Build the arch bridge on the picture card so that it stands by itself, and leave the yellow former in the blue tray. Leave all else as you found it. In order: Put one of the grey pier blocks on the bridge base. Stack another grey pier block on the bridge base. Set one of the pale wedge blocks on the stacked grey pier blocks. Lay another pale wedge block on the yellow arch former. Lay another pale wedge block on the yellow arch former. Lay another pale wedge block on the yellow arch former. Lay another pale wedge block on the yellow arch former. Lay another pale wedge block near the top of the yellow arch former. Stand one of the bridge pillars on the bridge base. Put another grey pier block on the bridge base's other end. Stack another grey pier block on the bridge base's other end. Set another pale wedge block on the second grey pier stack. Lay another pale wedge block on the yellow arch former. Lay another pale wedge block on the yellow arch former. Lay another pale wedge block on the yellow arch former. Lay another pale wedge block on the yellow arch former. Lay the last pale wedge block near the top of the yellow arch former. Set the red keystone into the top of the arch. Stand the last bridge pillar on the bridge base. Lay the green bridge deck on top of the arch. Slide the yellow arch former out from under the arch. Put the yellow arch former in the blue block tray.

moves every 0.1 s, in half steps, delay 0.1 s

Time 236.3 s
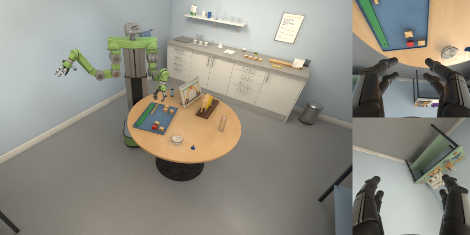C537 R227716692439571465513465407126t518426647i518574647m482574647r482426647e304735735 L472749650485594468590500456056t518536647i518464647m482463646r482536646e459728733

hold
hold
hold
hold
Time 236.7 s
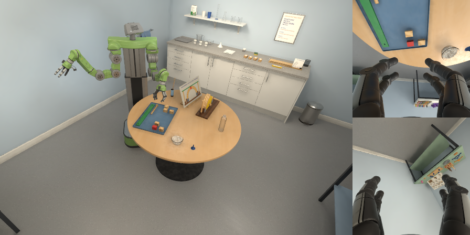C537 R226717691439571465513466407126t518426647i518574647m482574647r482426647e304735735 L471749649485594468590499456056t518536647i518464647m482463646r482536646e458728733

hold
L502502502
L498518498502498498500
L494540495506498497500
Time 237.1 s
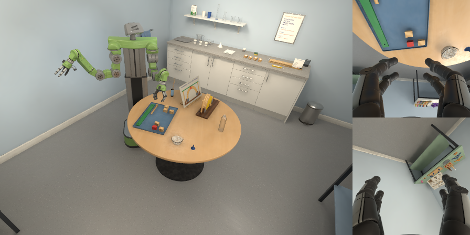C537 R227716691439571465513465407126t518426647i518574647m482574647r482426647e303735735 L472749650485594468590500456056t518536647i518464647m482463646r482536646e458728733

L493564493510496497500
L491584491513494495500
L491596489515492494500
L489600489515492494500
